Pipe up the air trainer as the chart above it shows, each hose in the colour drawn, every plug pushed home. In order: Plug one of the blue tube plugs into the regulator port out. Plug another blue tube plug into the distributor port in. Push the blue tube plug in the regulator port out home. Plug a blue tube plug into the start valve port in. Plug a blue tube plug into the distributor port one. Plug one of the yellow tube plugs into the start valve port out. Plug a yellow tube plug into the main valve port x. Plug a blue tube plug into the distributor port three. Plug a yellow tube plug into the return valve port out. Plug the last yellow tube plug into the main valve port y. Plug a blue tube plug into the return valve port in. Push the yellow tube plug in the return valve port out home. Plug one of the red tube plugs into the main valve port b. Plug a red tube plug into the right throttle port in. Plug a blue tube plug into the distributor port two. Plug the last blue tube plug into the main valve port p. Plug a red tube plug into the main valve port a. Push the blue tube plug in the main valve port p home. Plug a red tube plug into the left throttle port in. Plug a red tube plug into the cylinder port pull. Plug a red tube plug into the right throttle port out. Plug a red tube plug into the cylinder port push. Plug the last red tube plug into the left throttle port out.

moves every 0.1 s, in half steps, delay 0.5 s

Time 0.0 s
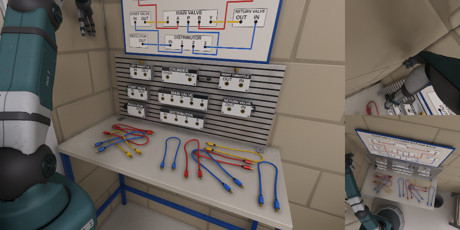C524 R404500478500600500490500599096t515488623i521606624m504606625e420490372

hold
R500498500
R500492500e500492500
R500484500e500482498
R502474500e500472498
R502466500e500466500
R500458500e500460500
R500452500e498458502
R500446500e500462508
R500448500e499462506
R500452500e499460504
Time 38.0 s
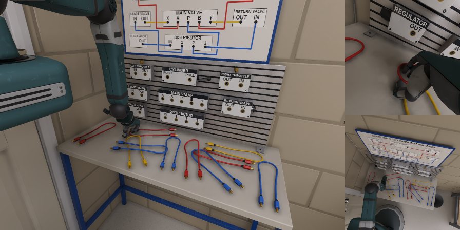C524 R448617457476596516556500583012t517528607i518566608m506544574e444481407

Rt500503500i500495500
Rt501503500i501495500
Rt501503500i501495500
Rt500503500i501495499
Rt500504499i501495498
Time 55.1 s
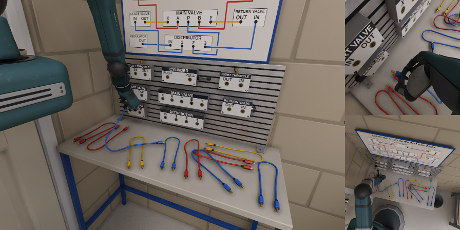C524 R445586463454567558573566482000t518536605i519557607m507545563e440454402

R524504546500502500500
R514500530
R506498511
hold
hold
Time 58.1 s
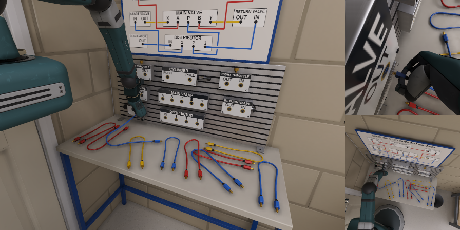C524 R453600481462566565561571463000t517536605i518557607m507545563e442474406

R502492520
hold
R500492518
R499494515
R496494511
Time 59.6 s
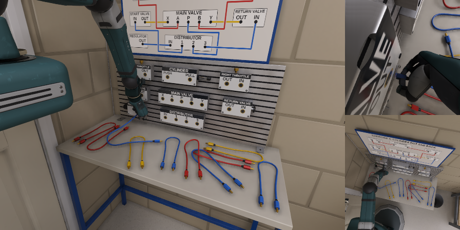C524 R454600482463565566561571465001t514535606i519556608m507545563e443474406

hold
hold
Rt502517489i504483487
R500500500
hold
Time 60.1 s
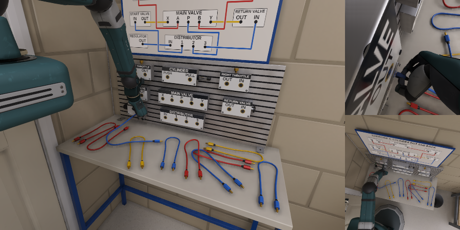C524 R453600482462565565561571465001t517535606i519556608m507545563e442473406

R500498498
hold
hold
R499498494t501510495i502490493
R498496490498498500500t500501500i500499500
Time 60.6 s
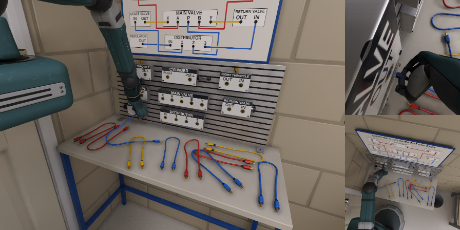C524 R454600482462565566561571465001t516535606i519556608m507545563e443474406

R502490481498500500500t500498500i500502500
R506482470t500499500i500500499
R502478457500502500500t500497499i500501499
R495482446i500502500m500500501
R487486437t500494500i499508500m500499505
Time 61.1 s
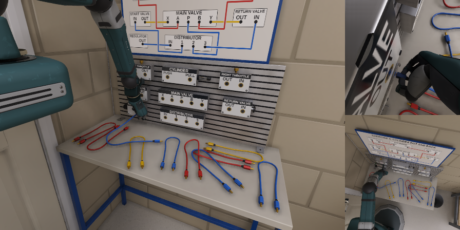C524 R454600482462565566561571465001t516535606i518557608m507545563e443473406

R486486440t501495501m500499506
R490490461m500500506
Rm499500506
Rt501500500i500501500m499499505
Rm500499504
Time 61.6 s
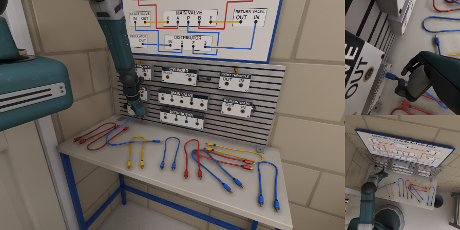C524 R453596472463566566561571464006t516531605i518560608m507545563e443463404

R502500498500498500500
R509500494501486494500
R516500491504472487500
R520498488503466485500
R520498486503466483500
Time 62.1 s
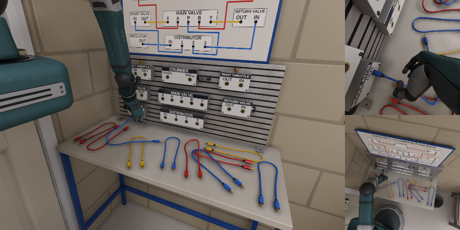C524 R452594465463566565561571464013t517527606i517566608m506544572e443460403

R518498488503466483500
R518500488503466483500
R520500488503466483500
R518498488502466481500
R518498488502466481500
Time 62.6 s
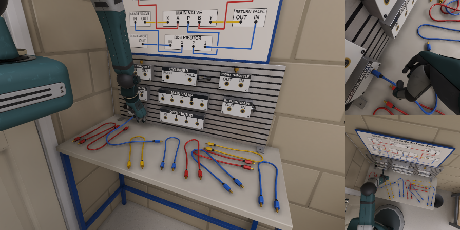C524 R455594463456568559573565478013t517527606i517567608m507544574e446459402

R518498488500468482500
R518498488500468482500
R516498489500468480500
R516500489500468480500
R516500489500468480500
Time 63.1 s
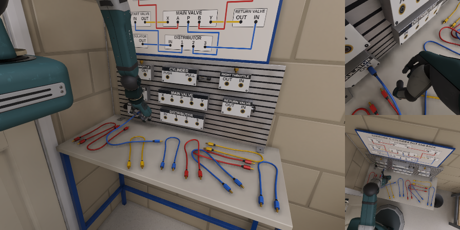C524 R459594460452574547584554502013t517527606i517567608m507544574e449459401

R516498489500468480500
R516498487500468480500
R516498487498468478500
R514500489498468478500
R514500489498468478500
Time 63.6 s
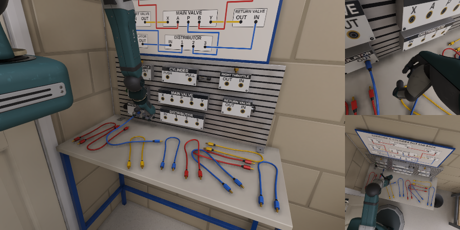C524 R464594456454583532588537531013t517527606i517567608m507544574e453458400

R514500489498470478500
R514498489498470478500
R512498487498470478500
R512498487498470478500
R512500489497470476500
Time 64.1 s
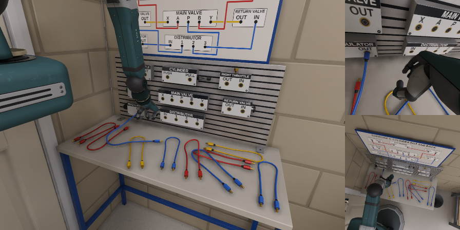C524 R468594452464591518581521555013t517527606i517567608m507544574e456458399

R514500489497470476500
R514500487497470476500
R512498487497470476500
R512500487495470476500
R512500487495470476500
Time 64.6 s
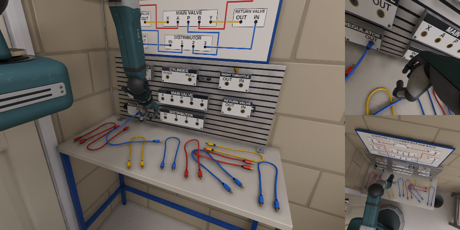C524 R472594449478597509567509574013t517527606i517567608m507544574e457457398

R512500487495472476500
R514500487497472474500
R514500487495472475500
R512502487495472475500
R512502487495472475500
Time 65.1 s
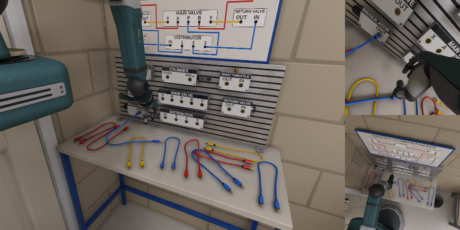C524 R476594445500600502542498591013t517527606i517567608m507544574e459457397

R511504485495472475500
R511506485495472475500
R511518485495474475500
R512534487495478476500
R509552492497486486500
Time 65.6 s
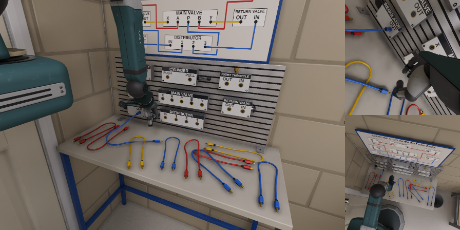C524 R480595442523597501517495598013t517527606i517567608m507544574e460457397

R504562497
R500544500
R500516500500500500500
hold
hold
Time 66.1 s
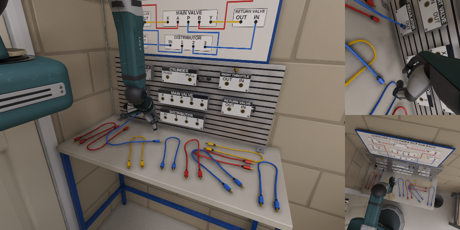C524 R484598439542591503495498600013t517527606i517567608m507544574e461462398

R500520498
R500540498498500500500
R500544498
R500534500
R500526500
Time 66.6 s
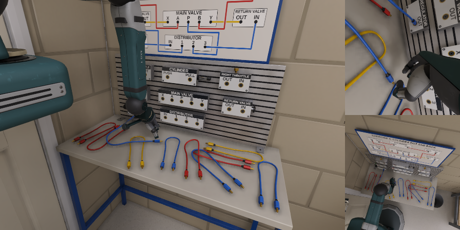C524 R484607439544590504493499600013t517527606i517567608m507544574e462470399

R500518500
R498510500
hold
hold
Rt500505500i500496500
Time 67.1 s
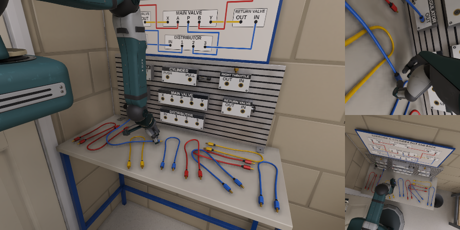C524 R484615438544590503493500600013t517527606i517567608m507544574e463479400

hold
Ri500496500
Ri500496500
Rt500501500i500496501
Rt500501500i500496501
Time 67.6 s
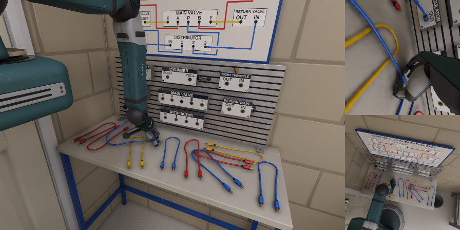C524 R484617438544590503493500600012t517528606i517566607m507544574e463480400

Rt500502500i500495500
Rt500503500i500495500
Rt501502498i501497498
Rt502510494i502491494m500500498
Rt503517489i504484489m500500497
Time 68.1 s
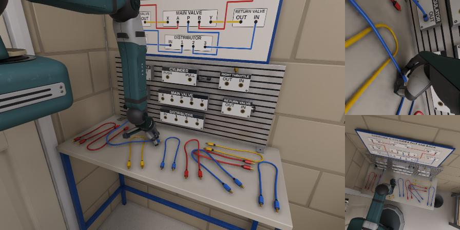C524 R484617439544590503493500600004t517533606i518560608m507544574e463480400

Rt502515492i503486492m500500497
Rt500511495i502489494m500500497
Rt499508497i501491496m500500497
Ri502491496m500500497
Rm500500497
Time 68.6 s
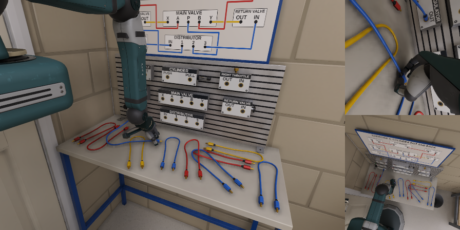C524 R484617438544590503493500600001t518534605i519557607m507544573e462480400

R502502500t500510495i502489494m500500497
R502498500t501513493i503486491m500500497
R502480500498500500500t501515492i503485490m500500497
R500458500496496499500m500500497
R500444500491488494500t501510495i503489493
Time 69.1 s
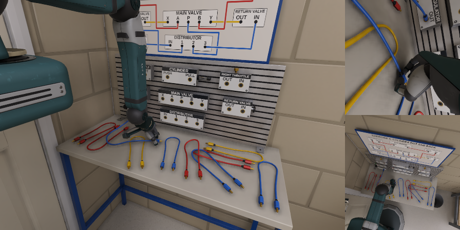C524 R484617438544590503493500600001t518535606i519557608m507544568e462480400

R499440504484482491500t501508497i502491495m500501498
R500456508480476490500t500508496i500490494
R500476512477474488500t501508496
R500490512477472488500i500491495
R498492513478472490500
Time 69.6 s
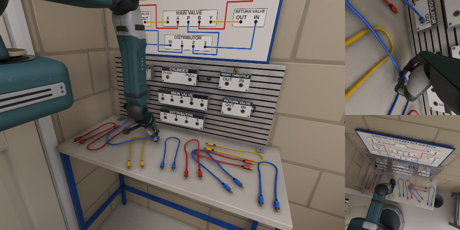C524 R484609438545589502489503599000t518535605i520557608m507544563e462472400

R498494513480472490500t502508497
R498496513480470490500
R500496510480470490500
R500496510480470492500
R498498511480470492500
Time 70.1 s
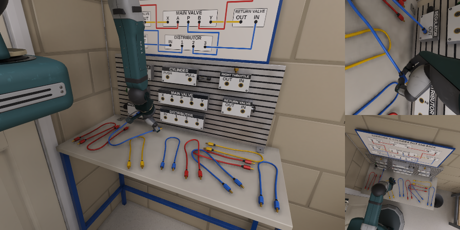C524 R484603441554584497468524592001t517535605i519557608m507545562e459464399

R498498513480470494500
R498498513480470494500
R500496512480470494500
R500496510480468494500
R502496512483468495500
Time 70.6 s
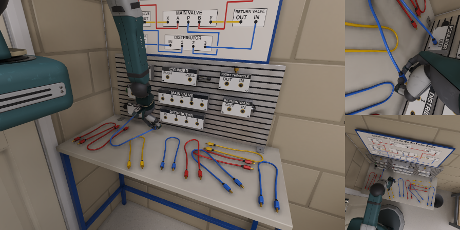C524 R485602444562578498448543574001t518535606i520557608m507545562e458463399

R503496516483468495500
R504496522483470497500
R510496531485476499500
R516498540489482498500
R520500547496490499500
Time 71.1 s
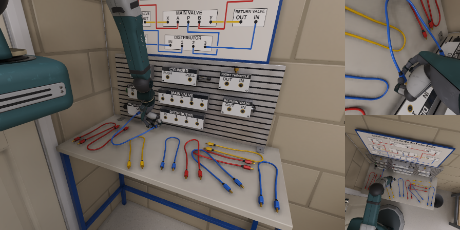C524 R485601447566575503433557548001t518535606i520557608m507545562e456464400

R519500545
R512500528
R506498511500500500500
hold
hold
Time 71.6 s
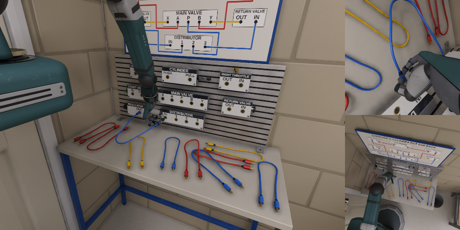C524 R488600456567574509427563527001t518535606i520557608m507545562e456469401

hold
hold
hold
hold
R502500508505494497500
R505500513509490494500
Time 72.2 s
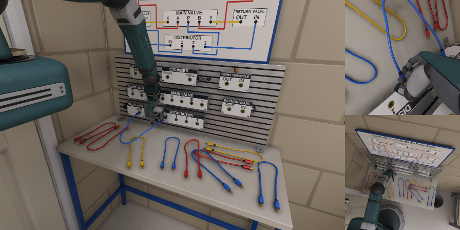C524 R490600460567574509427563527001t518535606i520557608m507545562e456471402

R505500513
R504500511504498497500
R504500509
R504500509
R504500507
R504500507
hold
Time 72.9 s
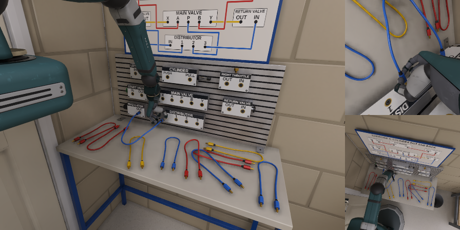C524 R491600462568572514428564527001t518535606i520557608m507545562e456472402

hold
Rt501510496i501489493m500500501
Rt501512494i501487491
Rt502515492i503485489
R503498505498498500500t502517491i503483488
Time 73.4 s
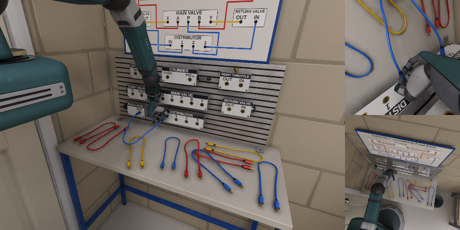C524 R491600464569571515428564527001t519535606i520557608m507545562e457473402

R504496509t501513494i501486491m500500499
R505494513500498500500t501512495
R507494513t501514493i503485490
R507496513t501516492i503483488
R507496517t502518490i504481486
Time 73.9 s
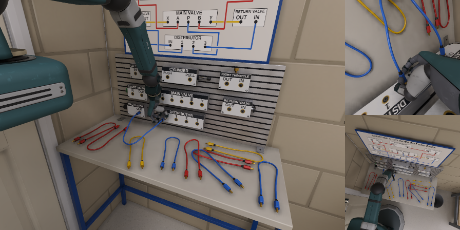C524 R492600464569571515428564527001t519535605i519557607m507545563e457474402

R508494519m500500501
R510494520t501517491
R511494524i504481487
R511494522t500518490i504482488
hold
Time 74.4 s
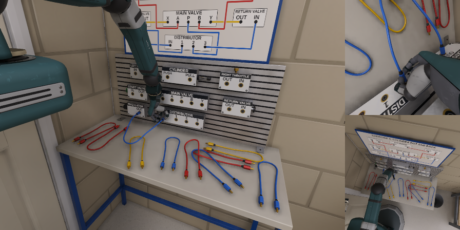C524 R492600466568572515427564525000t519536605i519557607m507545562e457475402

hold
R507494515
R504494509502500500500
R501496506
R500496502
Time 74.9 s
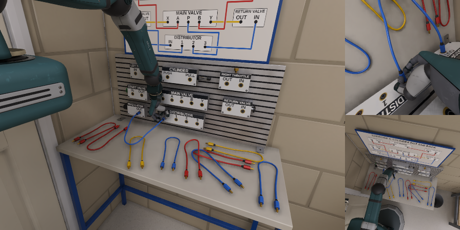C524 R493600467568572515427564525000t520536605i519557607m507545563e457477402

R497498496
R497498495
R497498495
hold
hold
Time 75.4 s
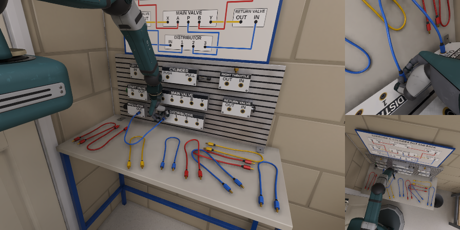C524 R493600467568571515427564525000t520536605i518557608m507545563e457476402

R500500500
hold
hold
hold
R498498498t501511494i502488493
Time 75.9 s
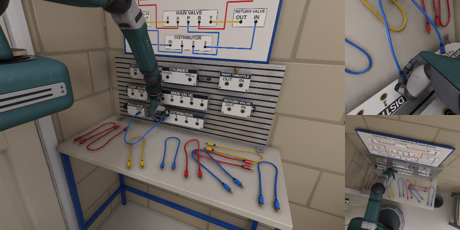C524 R493600466568571515428564525000t518536605i518557608m507545563e457475402

R497498496t500502499i500498499
Rt500498500i500501500
R497500496t500496500i500503500
Rt500496501i499504500
hold
Rt500498500
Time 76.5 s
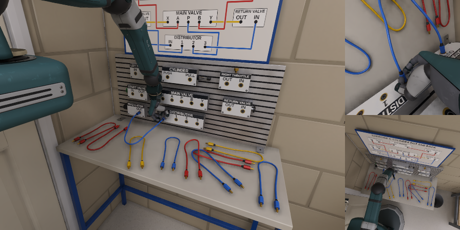C524 R492600466568571515428564525001t518535606i518558608m507545563e457475402

Rt500500499i500502499m500499505
R498496498m500498507
R487486496500498500500m500498508
R477478488500496500500t500498501i500502500m500500506
R467478470500496500500m500501504
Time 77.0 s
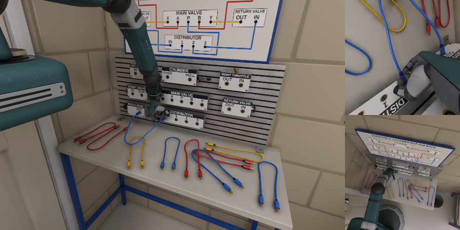C524 R492600466568571515428564525008t518531607i518562609m507545563e457475402

R465482456500496500500t499497500i499503500
R463484448t499498500m499500502
R470486453500498500500i500501500
R482492473
hold
